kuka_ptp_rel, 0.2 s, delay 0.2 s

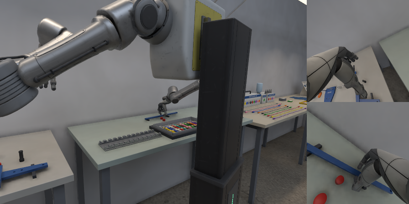R joints 12 64 -46 86 22 -34 66, 566 -548 870, -1 0 -100, 96 -27 -1, 15, tips 16 28 122, 18 73 124, 7 47 80, -11 43 71. L joints 13 58 -11 143 41 -95 51, 500 336 1175, 0 0 -100, -100 0 0, 104, tips 9 10 133, 25 -112 135, 6 -113 135, -11 -113 131. Torso joints 920. Base. Camera -341 658 1261, 63 -75 -18, -77 -64 2

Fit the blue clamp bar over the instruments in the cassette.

R: PTP_REL {A1 0.30, A2 0.10, A3 -0.91, A4 -0.79, A5 0.65, A6 2.10, A7 -1.75}
R: GRIP(15.5)
